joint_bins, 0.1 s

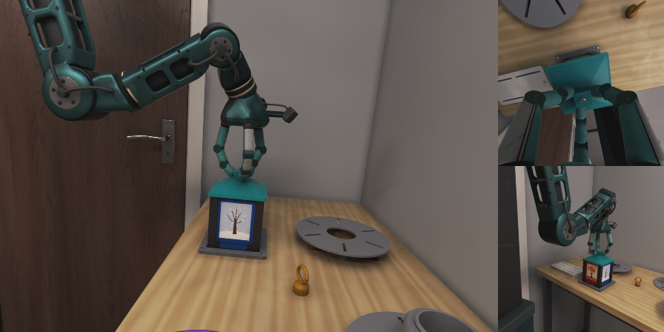R joints 16 7 113 25 -89 143, 451 -59 154, 0 -2 -100, -89 -46 1, 26, tips 0 -21 152, 20 12 152, -17 10 151. Torso joints 833. Base. Camera 302 -603 275, 29 94 -19, 96 -28 7

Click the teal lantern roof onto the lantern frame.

128 128 129 128 126 130 19 128 128 128 128 128 128 128 128 128 128 128 128 128
